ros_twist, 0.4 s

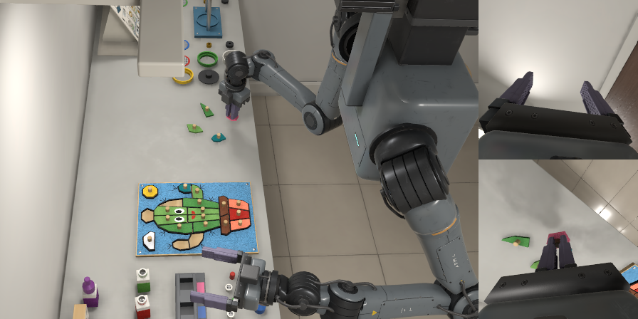R 289 -501 65, 1 0 -100, -71 71 -1, 11. L 428 296 399, 97 -26 -3, 26 97 0, 94. Base. Camera 486 907 1470, -11 -65 -75, -99 8 8

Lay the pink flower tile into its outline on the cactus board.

right_twist: {linear: {x: 0.143, y: 0.194, z: 0.021}, angular: {x: 0.00, y: 0.01, z: -0.40}}
right_gripper: {position: 0.000}
left_twist: {linear: {x: 0.000, y: 0.000, z: 0.000}, angular: {x: 0.00, y: 0.00, z: 0.00}}
left_gripper: {position: 0.094}
cmd_vel: {linear: {x: 0.000, y: 0.000}, angular: {z: 0.000}}
